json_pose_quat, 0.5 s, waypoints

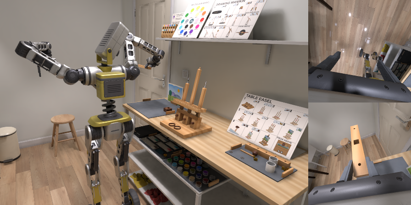R 265 -486 364, 80 8 -59, -2 -99 -16, 36. L 382 315 329, 0 0 -100, 0 -100 0, 110. Base. Camera -1375 502 612, 80 -52 -29, -54 -84 3
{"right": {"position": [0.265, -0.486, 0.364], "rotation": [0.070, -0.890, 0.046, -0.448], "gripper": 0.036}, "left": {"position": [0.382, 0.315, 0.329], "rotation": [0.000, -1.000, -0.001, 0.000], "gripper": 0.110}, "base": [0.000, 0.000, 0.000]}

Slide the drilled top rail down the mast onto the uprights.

{"right": {"position": [0.222, -0.479, 0.463], "rotation": [0.094, -0.888, 0.051, -0.448], "gripper": 0.000}}
